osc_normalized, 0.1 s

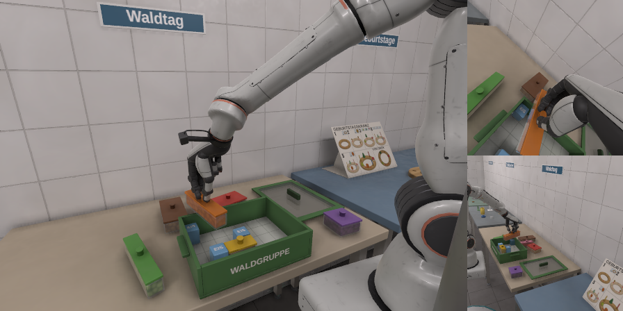R 467 334 1037, 0 0 -100, 96 28 0, 10, tips 22 50 176, 34 81 177, 8 82 177, -14 60 80, -31 59 72. Base. Camera -151 418 1329, 92 -27 -27, -29 -96 -3

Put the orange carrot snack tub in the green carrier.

[-0.109, 0.035, 0.002, -0.004, 0.002, -0.116, 1.00, 0.000, 0.000, 0.000, 0.000, 0.000, 0.000, 0.000, 0.000, 0.000, 0.000, 0.000, 0.000, 0.000, 0.000, 0.000, 0.000, 0.000, 0.000]
